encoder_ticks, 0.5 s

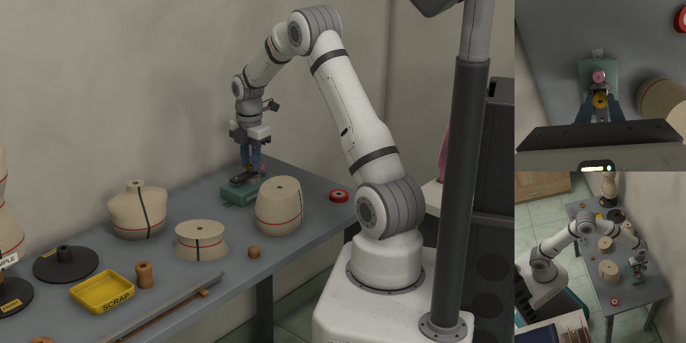R joints 41 39 93 0 48 -107, 494 -382 87, -1 0 -100, -91 41 1, 27. Torso joints 371. Base. Camera -137 1316 984, 30 -84 -45, -94 -33 -2
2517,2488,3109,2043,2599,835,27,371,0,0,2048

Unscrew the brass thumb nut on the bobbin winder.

2517,2488,3109,2047,2600,165,0,371,0,0,2048
